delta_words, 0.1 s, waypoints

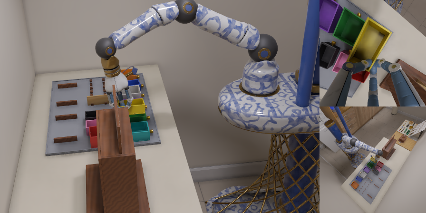R -163 920 1584, 18 98 3, 17 0 -99, 0, tips 0 -10 146, 6 4 145, -4 4 145. Base. Camera 1871, -1 50 86, 100 3 0

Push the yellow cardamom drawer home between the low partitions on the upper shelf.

R left 1 down 1 away 1 tipaway 0 open 20t500521486i476486481m523485479 B497504500
